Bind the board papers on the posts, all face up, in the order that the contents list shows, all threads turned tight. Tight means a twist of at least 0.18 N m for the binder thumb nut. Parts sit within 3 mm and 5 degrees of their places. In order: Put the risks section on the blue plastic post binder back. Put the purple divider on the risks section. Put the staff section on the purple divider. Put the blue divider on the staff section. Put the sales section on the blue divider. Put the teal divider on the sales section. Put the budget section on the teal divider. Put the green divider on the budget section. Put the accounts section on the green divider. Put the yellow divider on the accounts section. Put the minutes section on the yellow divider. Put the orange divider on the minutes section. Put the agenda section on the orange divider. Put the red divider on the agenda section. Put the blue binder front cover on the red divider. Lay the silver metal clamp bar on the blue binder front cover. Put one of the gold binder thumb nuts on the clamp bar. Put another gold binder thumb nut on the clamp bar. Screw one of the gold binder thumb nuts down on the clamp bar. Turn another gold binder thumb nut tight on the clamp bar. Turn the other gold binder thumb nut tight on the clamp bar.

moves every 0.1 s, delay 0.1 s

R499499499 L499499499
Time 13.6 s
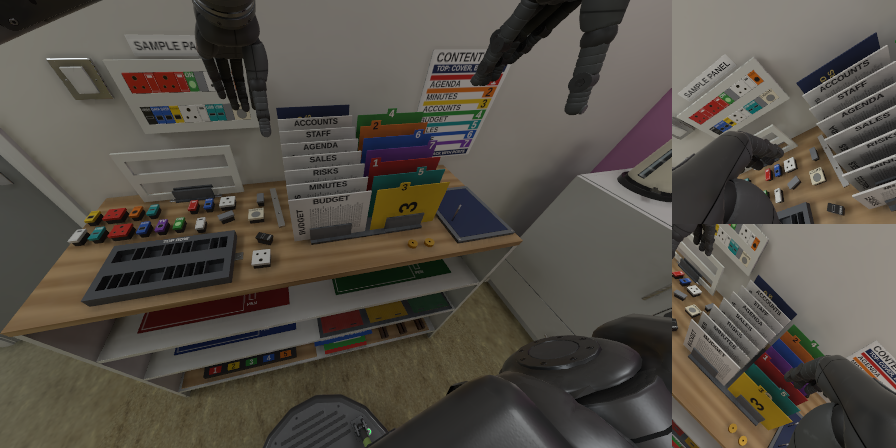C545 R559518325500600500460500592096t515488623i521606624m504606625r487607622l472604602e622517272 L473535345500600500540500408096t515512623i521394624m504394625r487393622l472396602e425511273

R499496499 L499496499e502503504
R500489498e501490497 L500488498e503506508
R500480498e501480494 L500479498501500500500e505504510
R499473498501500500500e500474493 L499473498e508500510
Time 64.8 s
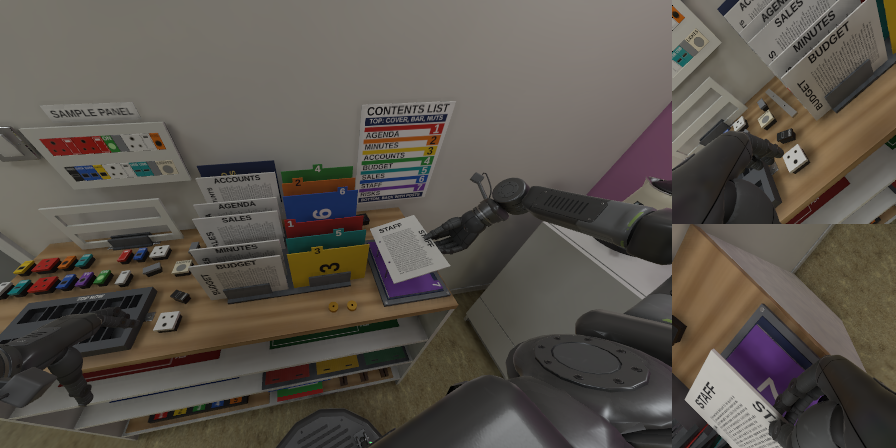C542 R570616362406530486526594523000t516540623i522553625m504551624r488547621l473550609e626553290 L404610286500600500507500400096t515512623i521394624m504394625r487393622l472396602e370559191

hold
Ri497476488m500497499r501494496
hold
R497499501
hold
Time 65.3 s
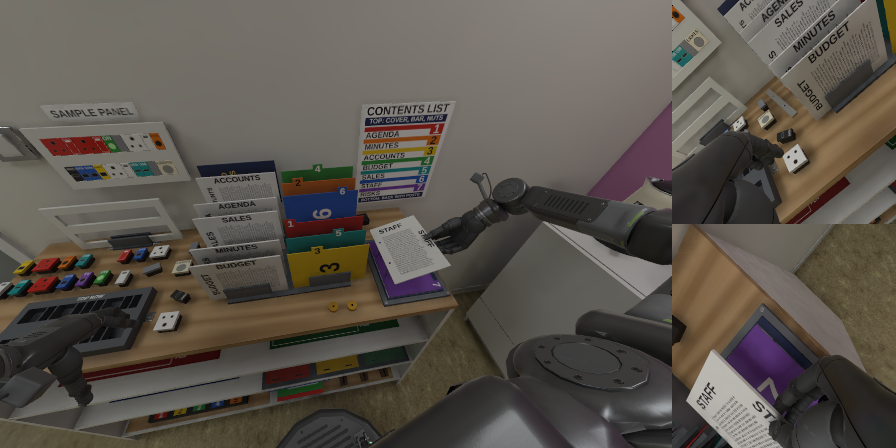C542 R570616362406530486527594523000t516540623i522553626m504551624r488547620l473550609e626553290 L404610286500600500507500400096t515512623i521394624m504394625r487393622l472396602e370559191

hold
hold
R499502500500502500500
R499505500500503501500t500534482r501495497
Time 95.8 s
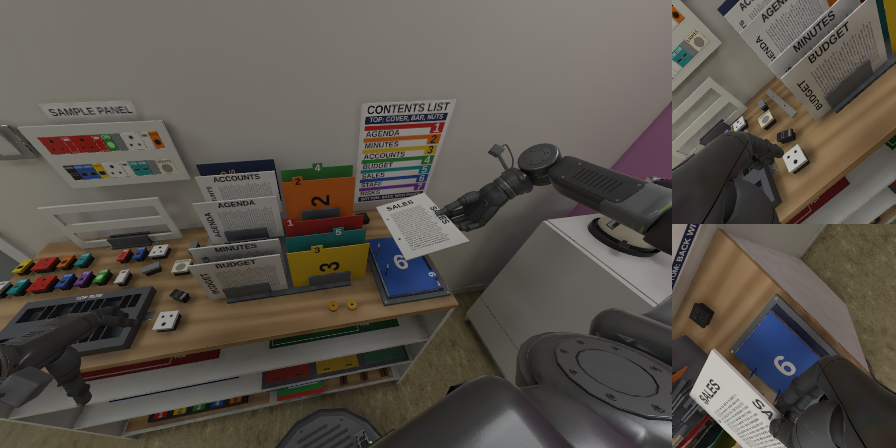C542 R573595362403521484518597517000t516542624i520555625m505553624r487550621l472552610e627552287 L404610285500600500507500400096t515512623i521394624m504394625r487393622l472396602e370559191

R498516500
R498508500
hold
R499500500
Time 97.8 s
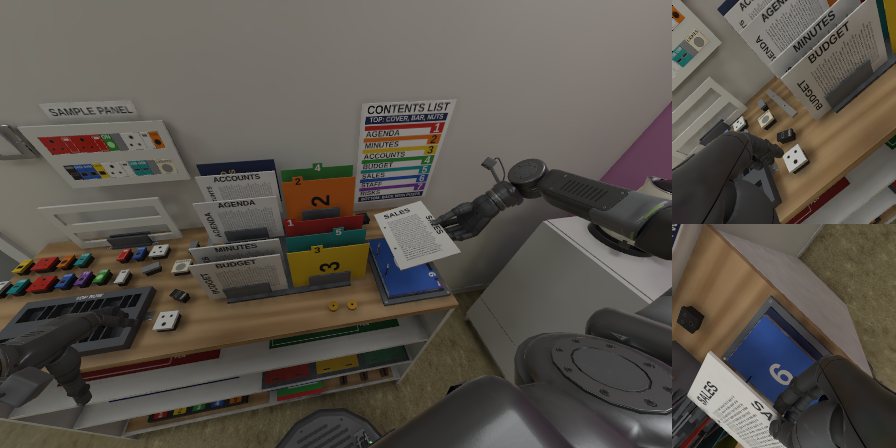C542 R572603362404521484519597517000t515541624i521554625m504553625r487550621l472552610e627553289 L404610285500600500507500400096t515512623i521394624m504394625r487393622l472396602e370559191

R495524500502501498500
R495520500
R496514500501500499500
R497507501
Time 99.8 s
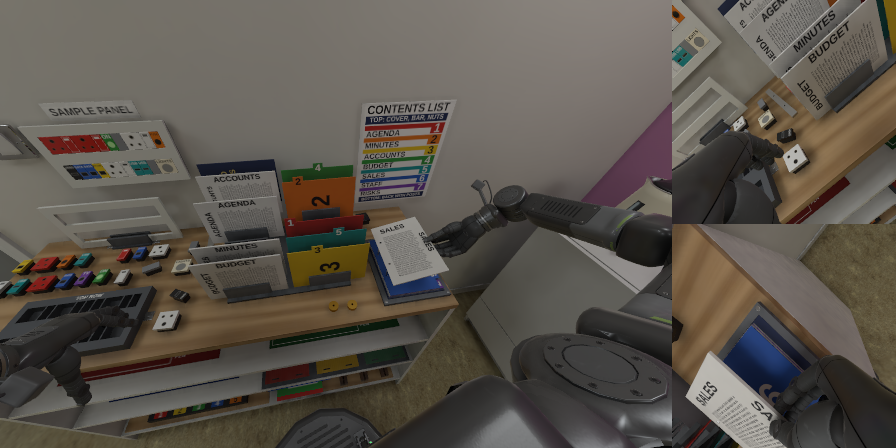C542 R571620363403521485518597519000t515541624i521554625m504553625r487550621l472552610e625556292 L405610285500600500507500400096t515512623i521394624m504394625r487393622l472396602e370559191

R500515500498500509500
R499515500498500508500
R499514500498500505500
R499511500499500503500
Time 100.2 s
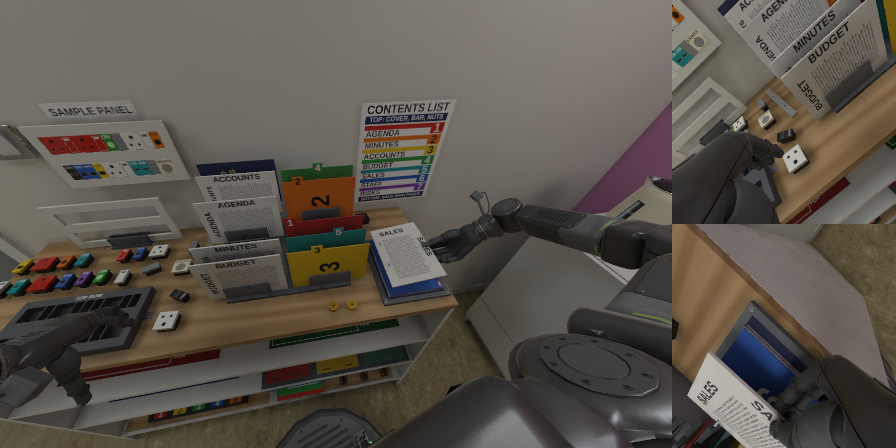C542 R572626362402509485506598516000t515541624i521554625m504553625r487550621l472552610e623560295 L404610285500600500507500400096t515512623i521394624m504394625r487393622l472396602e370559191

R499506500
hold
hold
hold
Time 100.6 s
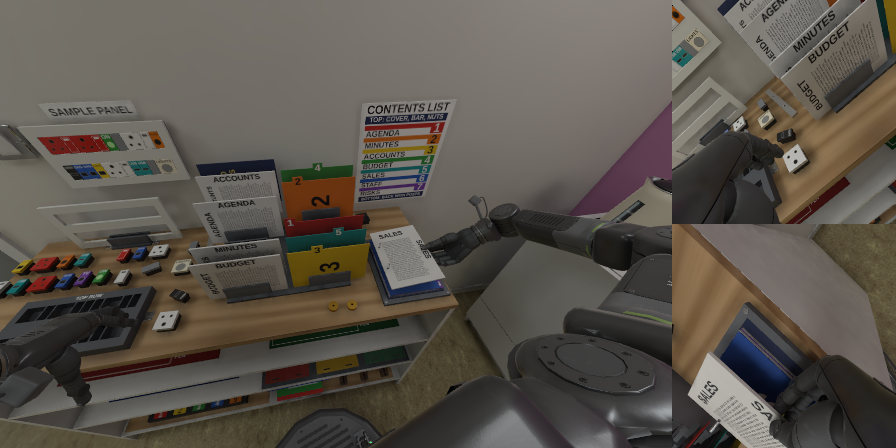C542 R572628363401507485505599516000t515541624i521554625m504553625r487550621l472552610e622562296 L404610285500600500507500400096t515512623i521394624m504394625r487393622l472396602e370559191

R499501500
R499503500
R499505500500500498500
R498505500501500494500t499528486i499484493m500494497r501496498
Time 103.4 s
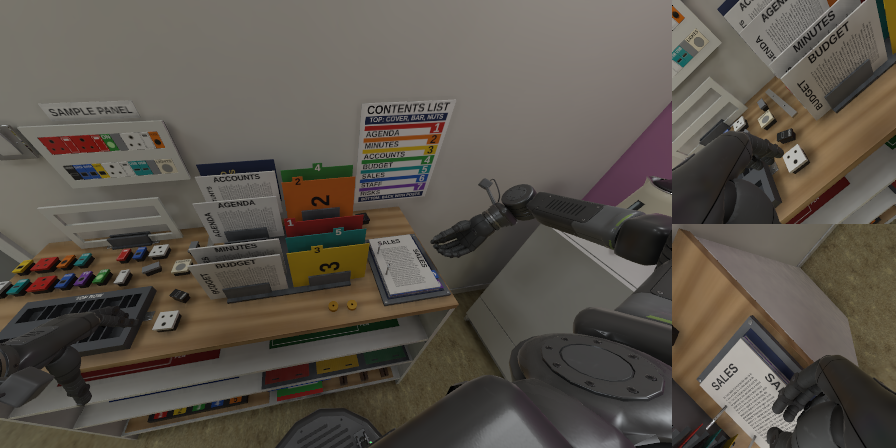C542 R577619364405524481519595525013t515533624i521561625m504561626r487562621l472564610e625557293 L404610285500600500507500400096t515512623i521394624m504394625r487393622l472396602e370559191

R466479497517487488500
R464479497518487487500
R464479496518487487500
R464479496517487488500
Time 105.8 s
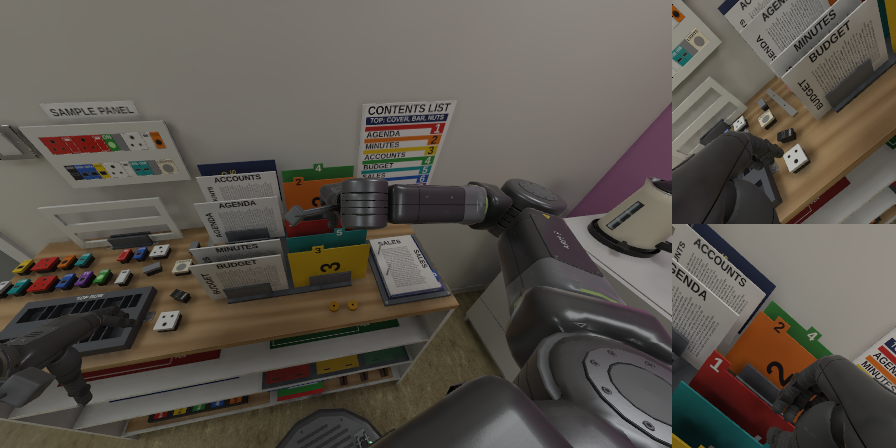C542 R500591353494596529473471592012t515533624i521561625m504561626r487562621l472564610e587565329 L405610285500600500507500400096t515512623i521394624m504394625r487393622l472396602e371559191

R499507500
R501504500500500500500
hold
hold
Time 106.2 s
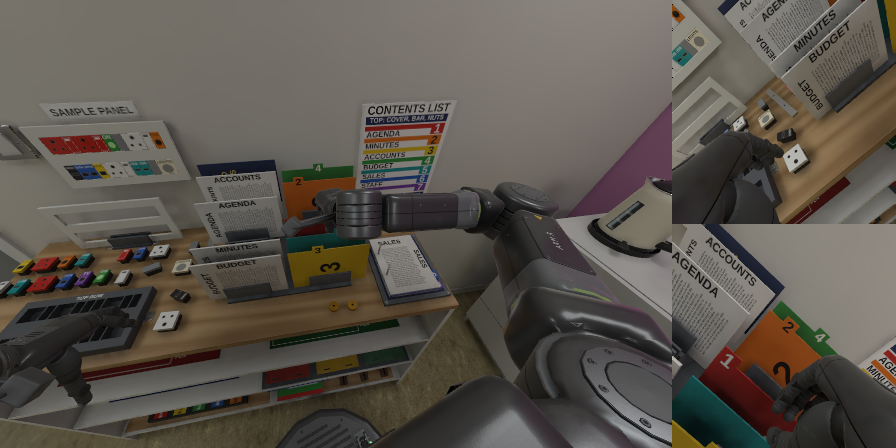C542 R498594353495595530471470591012t515533624i521561625m504561626r487562621l472564610e586567330 L405610285500600500507500400096t515512623i521394624m504394625r487393622l472396602e370559191

hold
hold
R501499500
R503499500
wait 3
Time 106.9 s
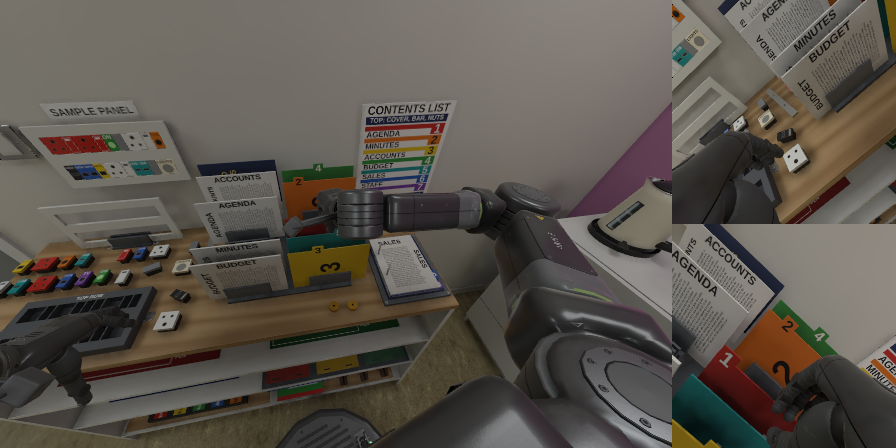C542 R499593353495595530471470591012t515533624i521561625m504561626r487562621l472564610e586567330 L405610285500600500507500400096t515512623i521394624m504394625r487393622l472396602e370559191

R500503500
R500506500
R501512500
R501516500
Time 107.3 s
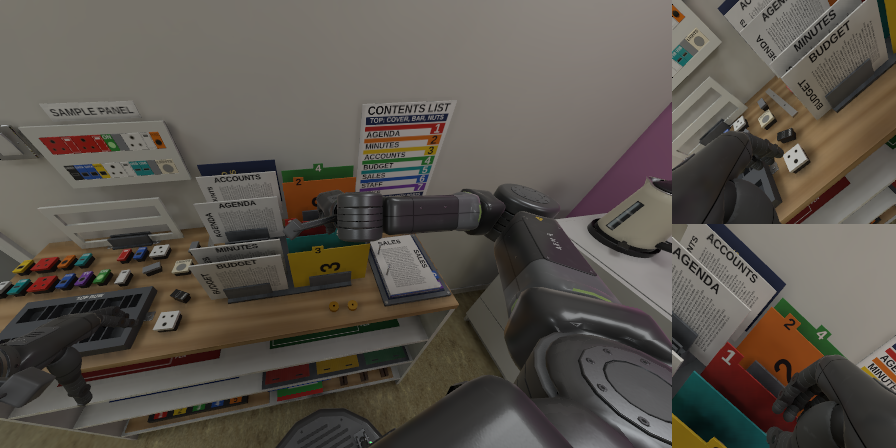C542 R499595353495595530471470591012t515533624i521561625m504561626r487562621l472564610e586567330 L405610285500600500507500400096t515512623i521394624m504394625r487393622l472396602e370559191

R501518500
R501517500t500503500i500497500m500497500r500498500l500496500e502505498
R501513500t500505500i500495500m500494500r500496500l500494500
R500508500t500505500i500495500r500496500l500494500
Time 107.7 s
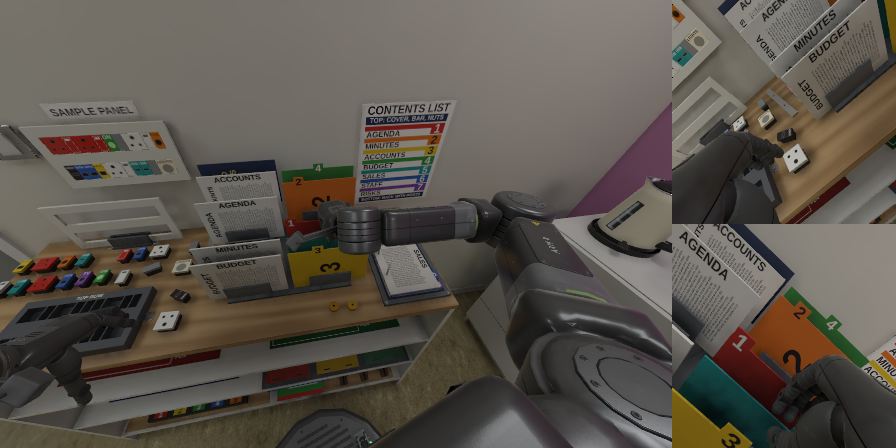C542 R499602353495595530471470591009t515535624i521559625m504559626r487561621l472562610e587570329 L405610285500600500507500400096t515512623i521394624m504394625r487393622l472396602e370559191

R500504500t500505500i500495500m500494500r500496500l500494500
Rt500505500i500495500m500495500r500496500l500494500
Rt500503500r500496500
Rt502514494i499492496m500497497r500492500l500496499
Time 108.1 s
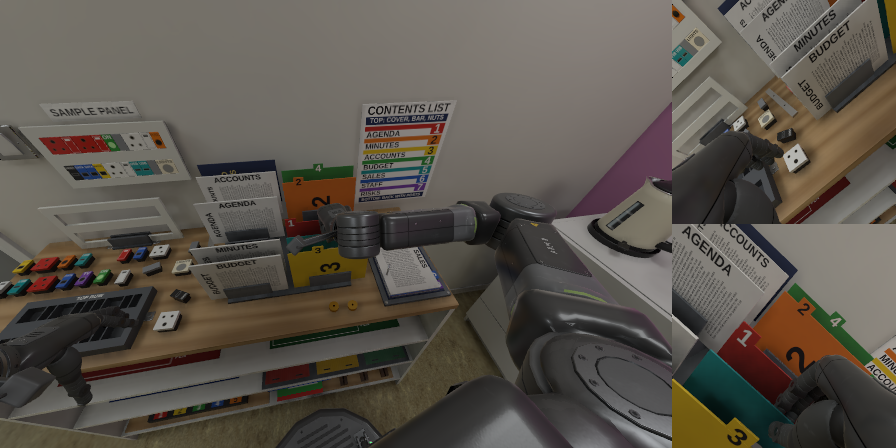C542 R499604353495595530471470591000t515539625i521555626m504553626r487555621l472554610e587571329 L405610286500600500507500400096t515512623i521394624m504394625r487393622l472396602e370559191

Rt504528486i499485492m500493495r500494500
Rt505538477i499480489m501490494l501497499
Rt505536479r501494497
R501497500i498479490
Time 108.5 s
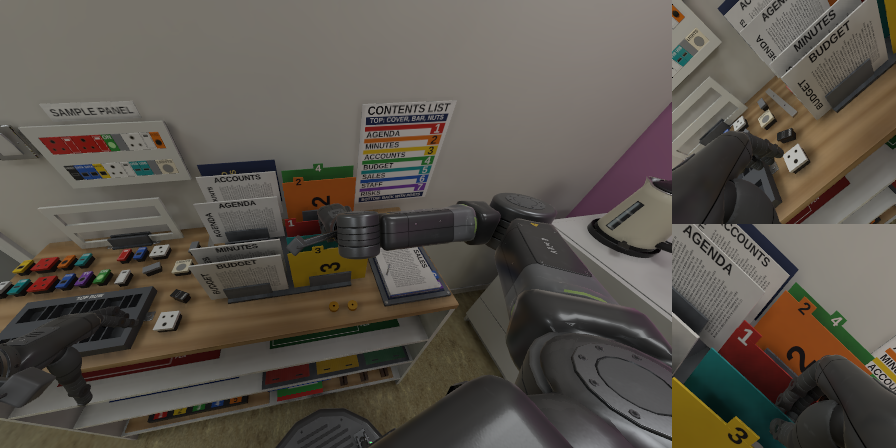C542 R499604353495595530471470591000t515542623i520554625m504552625r487551622l472552609e587571328 L405610285500600500507500400096t515512623i521394624m504394625r487393622l472396602e370559191

R501494501r502493497
R500489501499500500500r502494497
R500483501496500500500
R500476502492501499500
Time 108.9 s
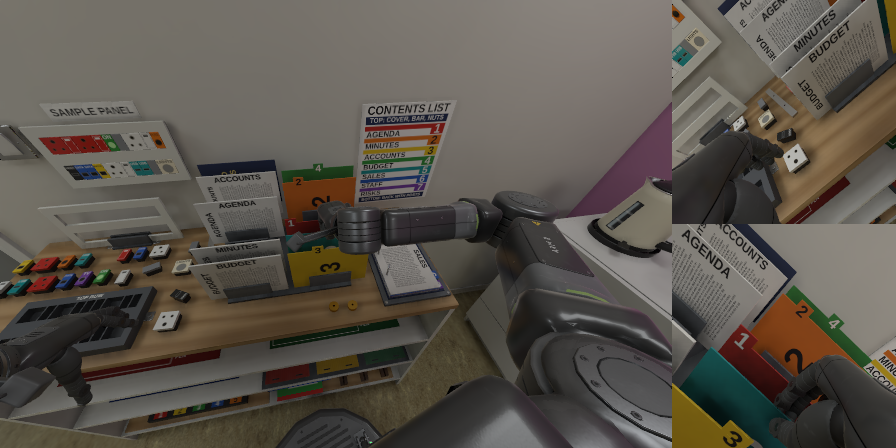C542 R499602353495596529470471591000t516542624i523554625m505552625r488550622l473551609e587570329 L405610285500600500507500400096t515512623i521394624m504394625r487393622l472396602e370559191

R500469503489501498500
R500459502488500498500
R500450501490500498500e491473507
R502444501493501499500e490470506
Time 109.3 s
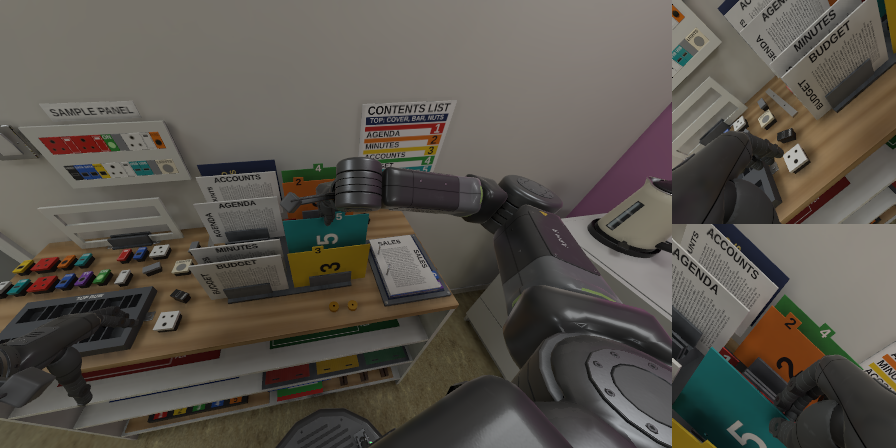C542 R499588353497599514470485594000t517542623i523554625m505552625r488549621l473550609e585564330 L405610285500600500507500400096t515512623i521394624m504394625r487393622l472396602e370559191

R504441501495502501500e491470504
R511447502494505503500e499474500
R518459503492508505500e506482497
R526473505489512508500
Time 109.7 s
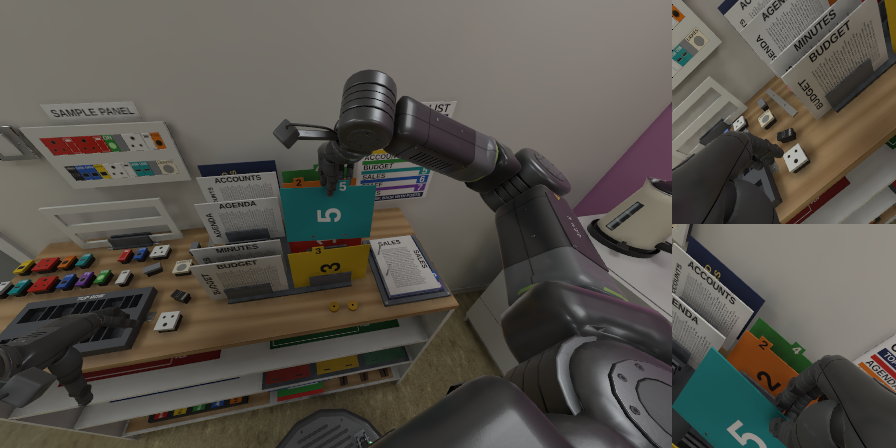C542 R502567354496600506475493597000t517542623i523554625m505551625r488549621l473550609e583553332 L405611286500600500507500400096t515512623i521394624m504394625r487393622l472396602e371559191

R532487506486515510500
R535494507485516511500
R535499507484516511500
R535502506484516511500t503534480i497478489r500496498
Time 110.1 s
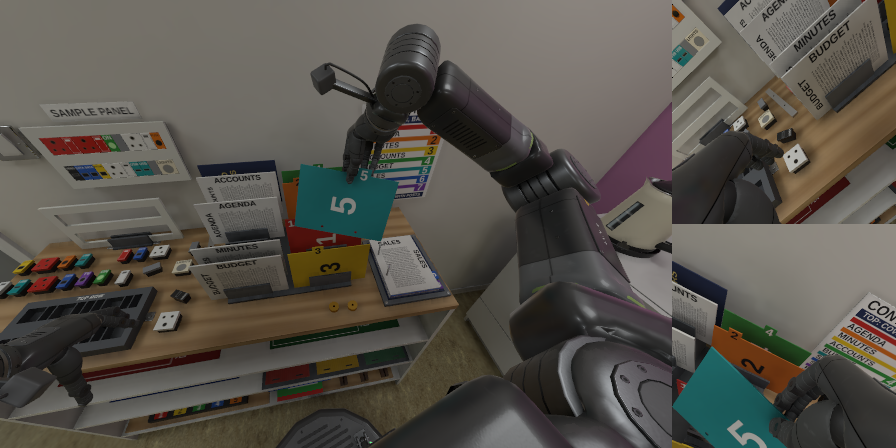C542 R513562355481598489494510599000t517542623i523554625m505551625r488549621l473550609e590551328 L405610286500600500507500400096t515512623i521394624m504394625r487393622l472396602e370559191

R535505506484517511500
R535507506484517511500
R536509506484517511500
R535511505484516511500
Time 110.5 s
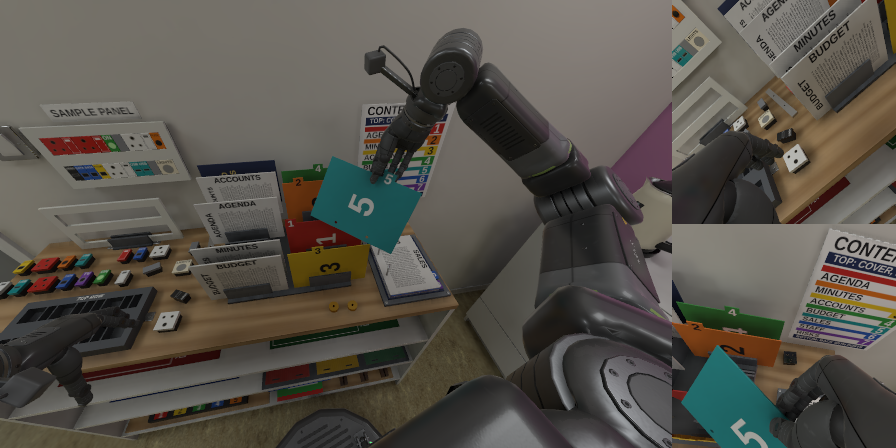C542 R526564357462589475514532594000t516542623i520554625m505551625r488548620l473550609e602555321 L405610286500600500507500400096t515512623i521394624m504394625r487393622l472396602e370559191

R536512505484516511500
R535512505484516511500
R535512505484517511500
R535512505484517511500
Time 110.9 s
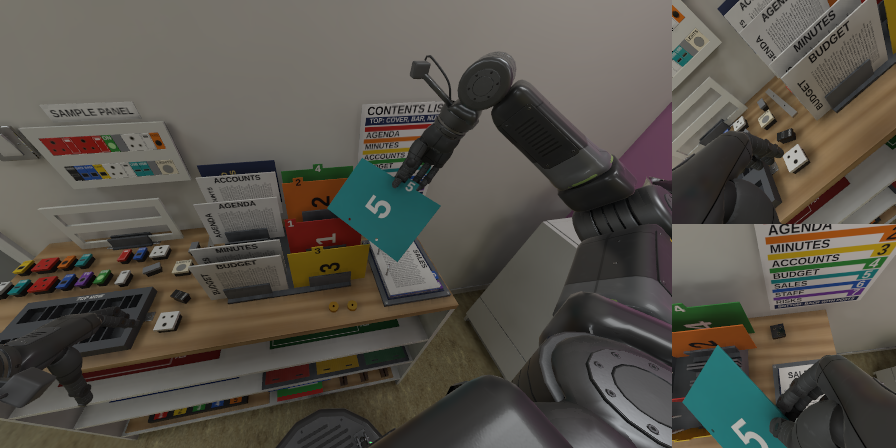C542 R540568359442575468527555579000t516542623i520554625m505551624r488548620l473550609e613557311 L404610286500600500507500400096t515512623i521394624m504394625r487393622l472396602e370559191

R535512504484516511500
R534512504484516511500
R534512504484517511500t502534480i499477488m500492496
R533514504484516511500
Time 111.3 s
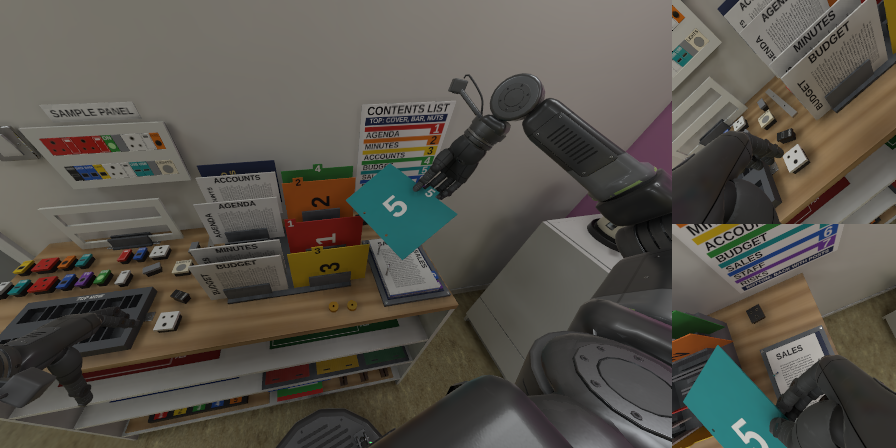C542 R553573360424557468532575558000t516542623i520554625m505551624r488548620l473550609e621556300 L404610286500600500507500400096t515512623i521394624m504394625r487393622l472396602e370559191

R532519504485516511500
R530528503486515510500
R527539502487513509500
R523547502489511507500
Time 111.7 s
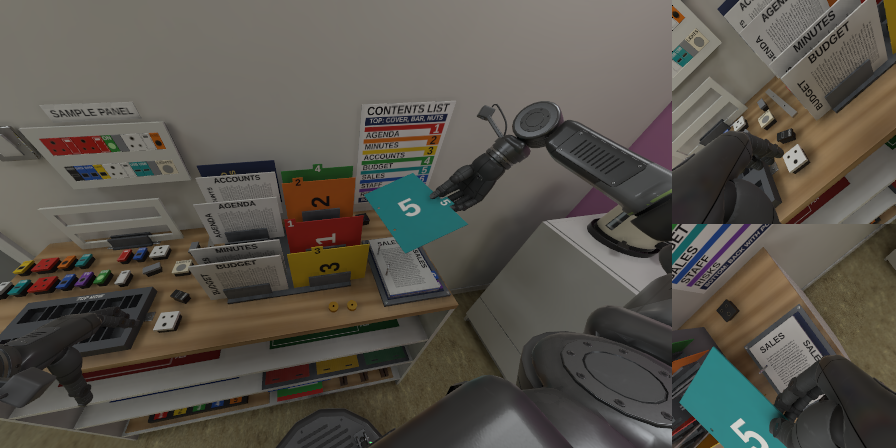C542 R565581362411538477529589534000t516542623i522554625m505551625r487548621l473550609e625553291 L404610286500600500507500400096t515512623i521394624m504394625r487393622l472396602e370559191

R518549502491509505500
R513542501493507504500
R507529501496505503500
R503515501
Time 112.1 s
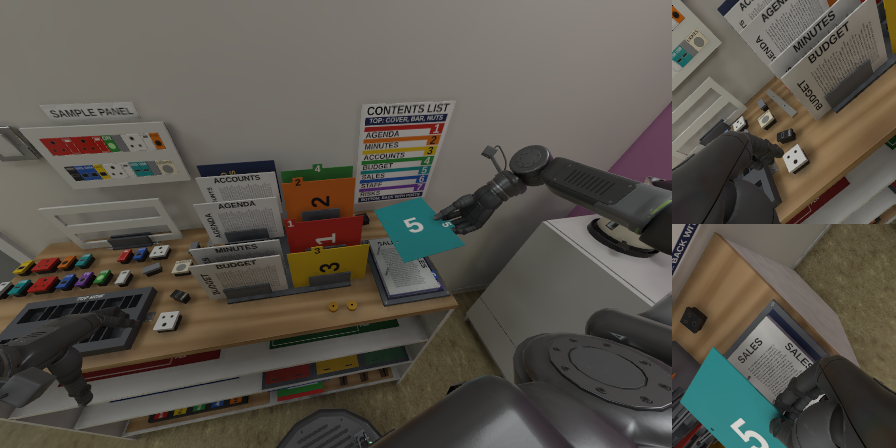C542 R572599362405528484525595519000t516542623i522554625m505551625r487548621l473550609e627552288 L404610286500600500507500400096t515512623i521394624m504394625r487393622l472396602e370559191

hold
hold
R499499500
R499499500499500500500
hold
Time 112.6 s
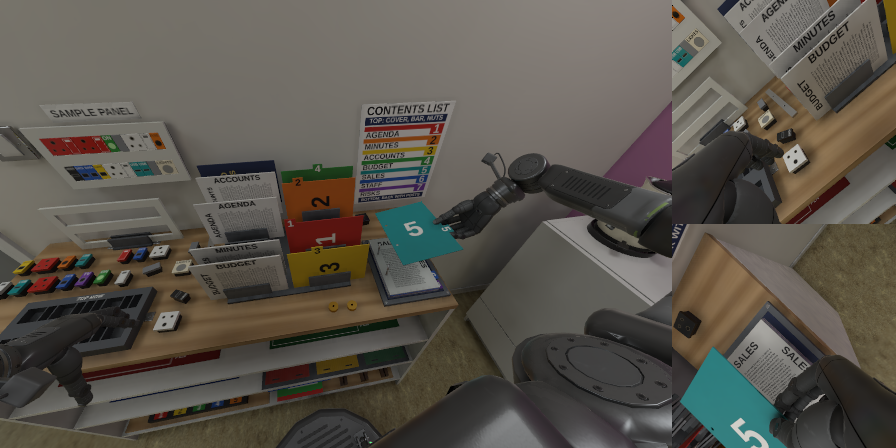C542 R573602363405528485525595519000t516542623i522554625m505551625r487548621l473550609e627552288 L404610286500600500507500400096t515512623i521394624m504394625r487393622l472396602e370559191

hold
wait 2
R498499500
R497499500
hold
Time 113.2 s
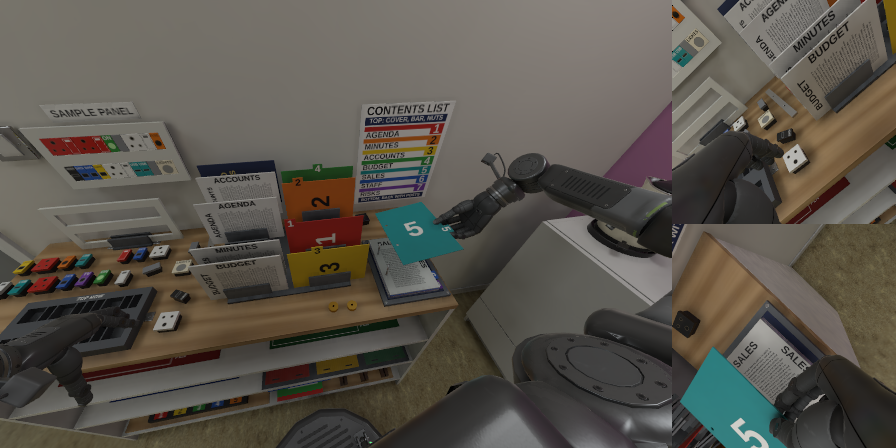C542 R573602363405528484525595518000t516542623i522554625m505551625r487548621l473550609e627552288 L404610286500600500507500400096t515512623i521394624m504394625r487393622l472396602e370559191

hold
hold
R498503500501500500500
R497507500501500499500
R496514499502500497500
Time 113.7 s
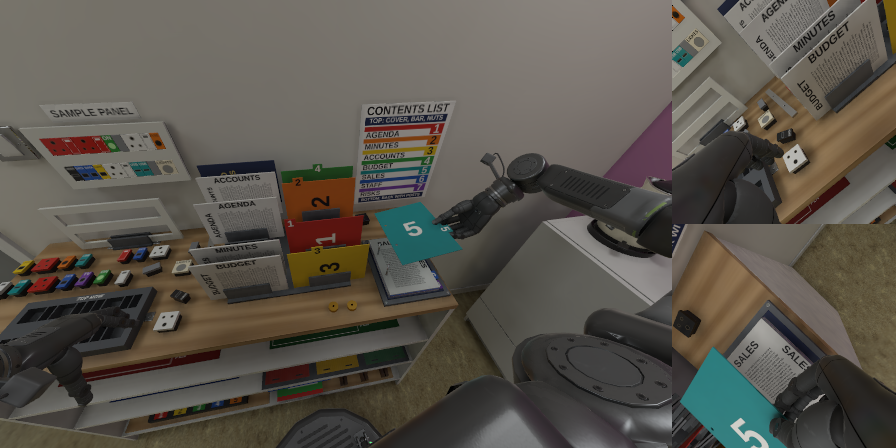C542 R572602363405528484525595518000t516542623i522554625m505551625r487548621l473550609e627552288 L404610286500600500507500400096t515512623i521394624m504394625r487393622l472396602e370559191

R495520499503500496500
R494524499503500496500t501534481i497477488m499492496r501496498
R494524499503500496500
R495518500502500496500
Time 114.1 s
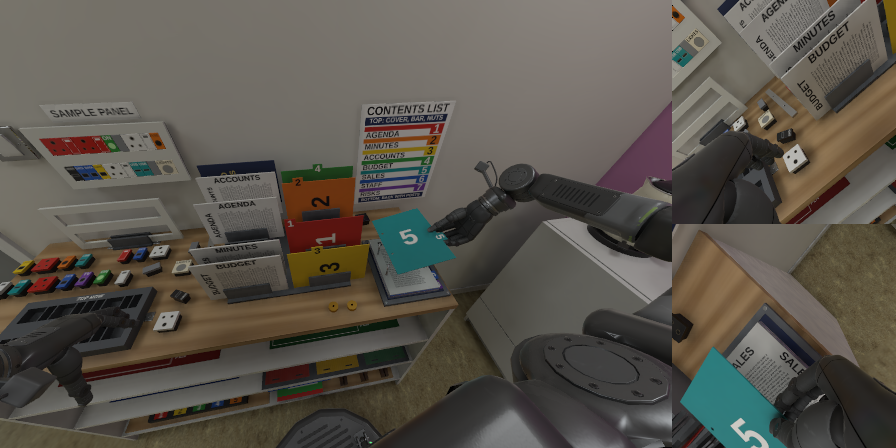C542 R571610362406532485529593521000t516542623i522554625m505551625r488548621l473550609e627553289 L404610286500600500507500400096t515512623i521394624m504394625r487393622l472396602e370559191

R497512500
R498505500501501499500m501493497
hold
hold
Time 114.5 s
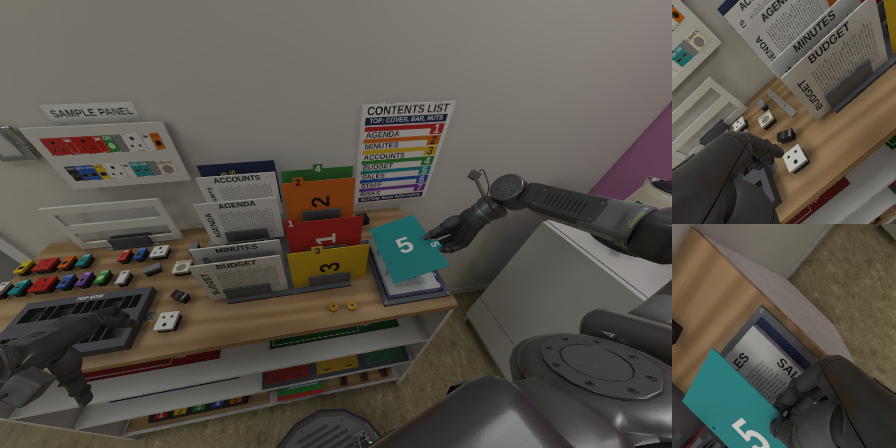C542 R569616362408536486532592523000t516542624i522554625m503551625r488548621l473550609e626553289 L404610286500600500507500400096t515512623i521394624m504394625r487393622l472396602e370559191

hold
R500503500500500501500
R500506501500500502500
R499507501
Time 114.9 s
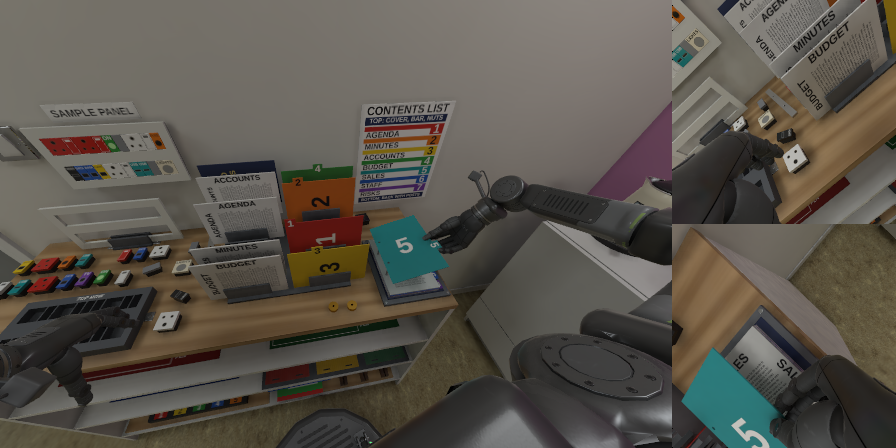C542 R570617362407535487532592524000t516542624i522554625m504551625r488548621l473550609e626553289 L404610286500600500507500400096t515512623i521394624m504394625r487393622l472396602e370559191

R499505500
R500504500
R502502501
R503501501
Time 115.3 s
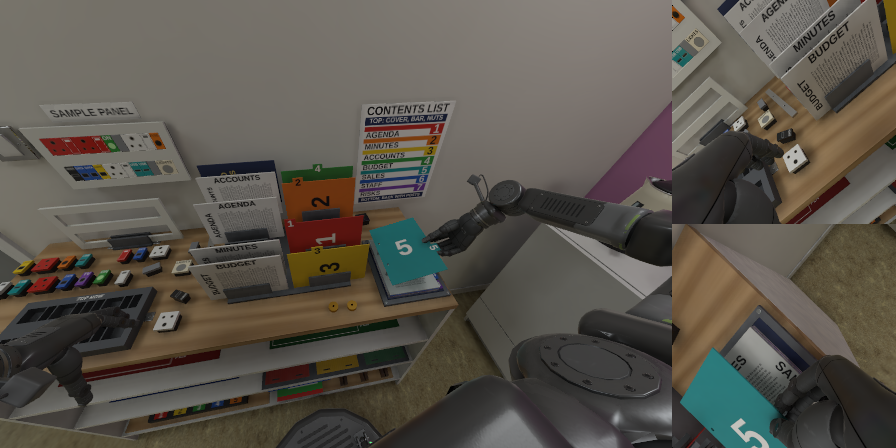C542 R570619362407534487531592524000t516542624i522554625m504551625r488548621l473550609e626554290 L404610286500600500507500400096t515512623i521394624m504394625r487393622l472396602e370559191

R503501501
R501502500500500501500
R501504500500500502500
R501509500499500506500
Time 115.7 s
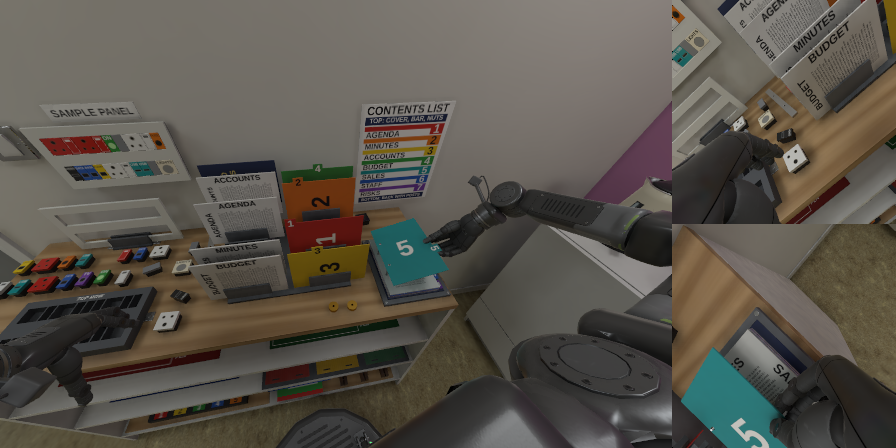C542 R571620362407533487530592524000t516542624i522554625m504551625r488548621l473550609e626554290 L404610286500600500507500400096t515512623i521394624m504394625r487393622l472396602e370559191

R500513500499500508500
R500515500499500509500
R500515500500500507500
R500514501500501505500
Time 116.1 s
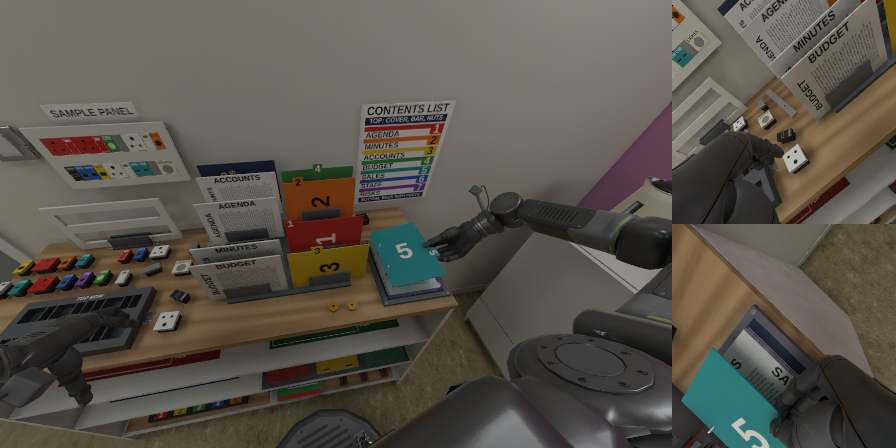C542 R571625362404523487520595523000t516542624i522554625m504551625r488548621l473550609e625556292 L404610286500600500507500400096t515512623i521394624m504394625r487393622l472396602e370559191

R499511500500501503500
R499506500t500534480i498476487
hold
hold
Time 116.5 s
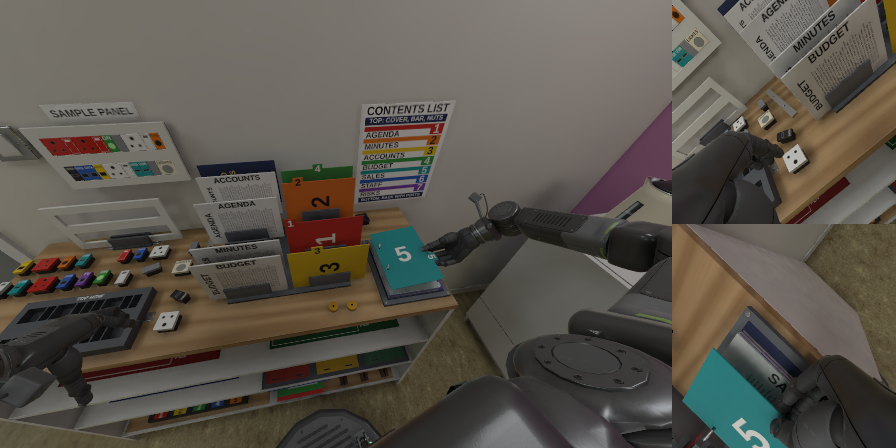C542 R571629362403519487516596523000t515542624i521554625m504551625r488548621l473550609e624558293 L404610286500600500507500400096t515512623i521394624m504394625r487393622l472396602e370559191

hold
R499501500
R499502500500500499500
R498503500501500496500
R498502500502500494500t500526487i500482491m501495497r501497499
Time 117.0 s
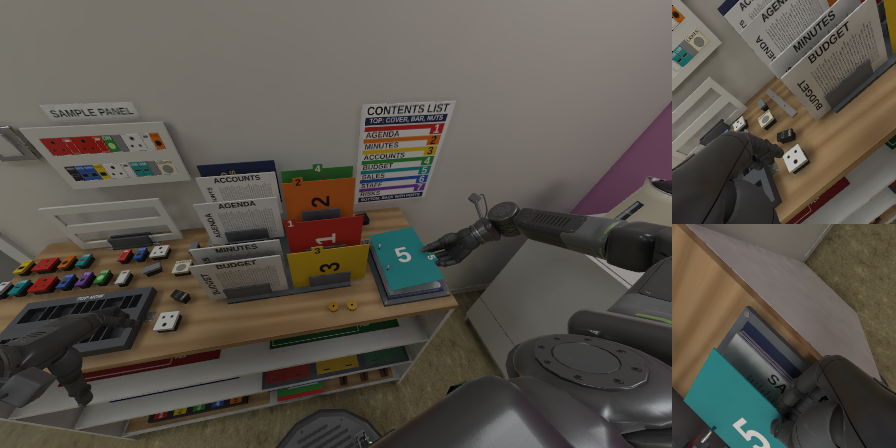C542 R571629362403520487517596523000t515542623i520554625m504551625r488548621l473550609e624558293 L404610286500600500507500400096t515512623i521394624m504394625r487393622l472396602e370559191

R497500500502500494500t500509496i500493497m500498499r500499500
R498499500501500495500t500499500i501500500m500501500r500501500l500501500
Rt500499500i501501500r500502500l500502500
R499499500500500498500t500499500i500502500m500502500r500503500l500503500
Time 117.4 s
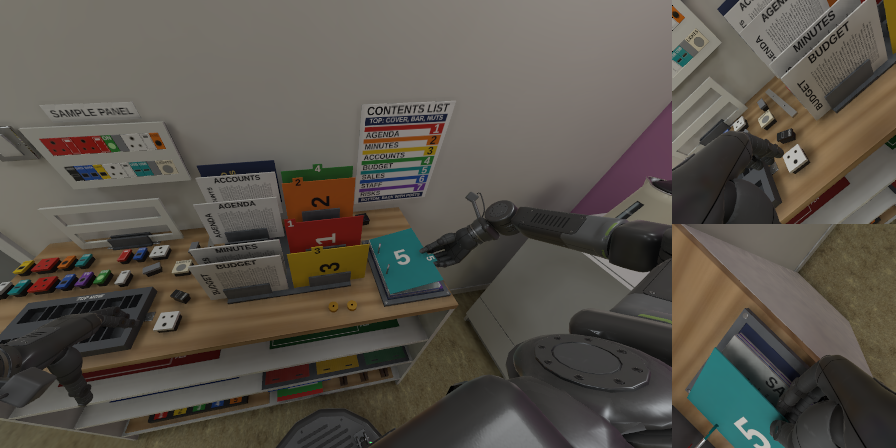C542 R571631362405528488524594525000t515540624i520554625m503552625r488549621l473550609e625558293 L404610286500600500507500400096t515512623i521394624m504394625r487393622l472396602e370559191

Rt500499500i500502500m500503500r500503500l500503500
Rt500495500i500506500m500508500r500507500l499506500
Rt500494500i501506500r500509500l498510501
Rt500496500i501504500r500508501l499507501
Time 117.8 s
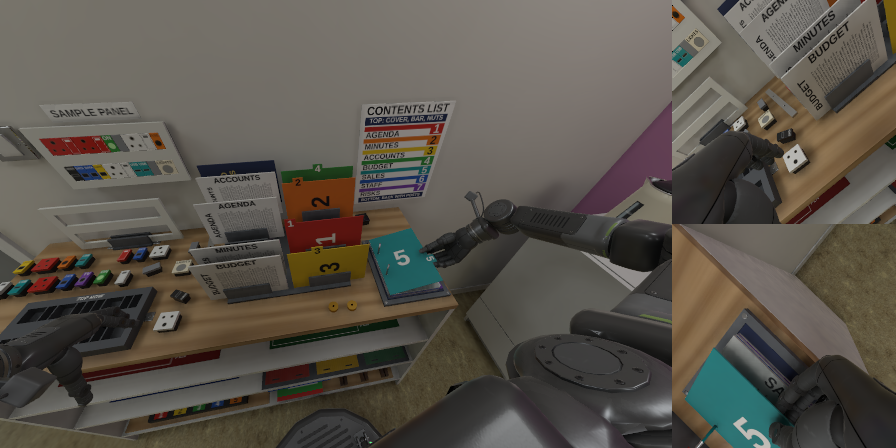C542 R571631362405529488526593525004t515538624i520558625m504556625r488553621l473554608e625557293 L404610286500600500507500400096t515512623i521394624m504394625r487393622l472396602e370559191

Ri501501500l500506500
Rt500499500
hold
R500500501
